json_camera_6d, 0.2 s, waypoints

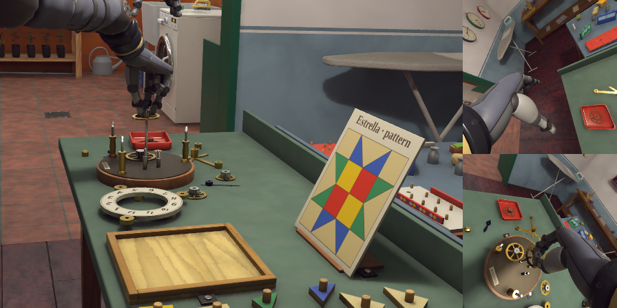R -173 -91 1318, -1 96 30, 56 -24 80, 9, tips 15 34 124, 24 58 125, 6 60 125, -10 43 56, -22 42 51. L -181 -344 1589, -5 96 28, -83 12 -55, 96, tips 15 12 123, 21 -106 124, 4 -106 125, -13 -107 122, -28 -104 102. Base. Camera 1230, 5 -96 -28
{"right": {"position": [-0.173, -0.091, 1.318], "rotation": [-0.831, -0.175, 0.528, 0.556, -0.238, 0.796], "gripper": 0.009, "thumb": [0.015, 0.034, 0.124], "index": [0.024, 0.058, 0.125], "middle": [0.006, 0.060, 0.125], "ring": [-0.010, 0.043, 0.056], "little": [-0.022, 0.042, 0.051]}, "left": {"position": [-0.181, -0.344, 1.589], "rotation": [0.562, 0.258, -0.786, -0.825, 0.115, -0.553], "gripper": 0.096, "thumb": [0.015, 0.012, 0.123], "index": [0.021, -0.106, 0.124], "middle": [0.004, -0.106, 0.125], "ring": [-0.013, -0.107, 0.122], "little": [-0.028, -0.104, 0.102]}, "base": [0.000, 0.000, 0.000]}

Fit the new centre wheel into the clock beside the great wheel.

{"right": {"position": [-0.172, -0.091, 1.318], "rotation": [-0.831, -0.182, 0.526, 0.556, -0.239, 0.796], "gripper": 0.000, "thumb": [0.017, 0.049, 0.119], "index": [0.023, 0.050, 0.123], "middle": [0.006, 0.053, 0.122], "ring": [-0.010, 0.043, 0.056], "little": [-0.022, 0.042, 0.051]}, "left": {"position": [-0.181, -0.344, 1.589], "rotation": [0.563, 0.257, -0.786, -0.825, 0.116, -0.553], "gripper": 0.096, "thumb": [0.015, 0.012, 0.123], "index": [0.021, -0.106, 0.124], "middle": [0.004, -0.106, 0.125], "ring": [-0.013, -0.107, 0.122], "little": [-0.028, -0.104, 0.102]}, "base": [0.000, 0.000, 0.000]}
